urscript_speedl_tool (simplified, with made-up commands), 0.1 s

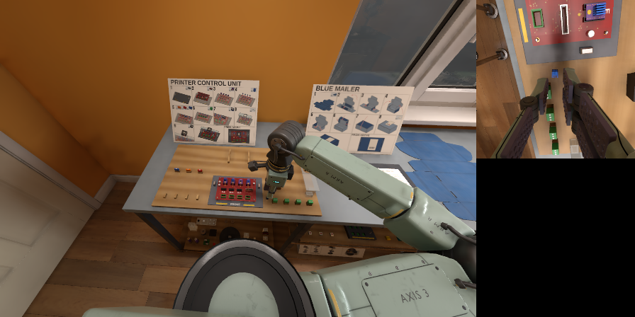R 114 502 296, -1 100 0, 17 0 99, 18. Base. Head 4 48. Camera 569, 0 74 67, 100 0 0

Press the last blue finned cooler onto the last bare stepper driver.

speedl(in_tool([0.000, -0.009, 0.008, 0.00, 0.00, 0.00]), a=5)
rq_move(216)
set_base([0.000, 0.000, 0.00])
set_head([0.00, 0.00])
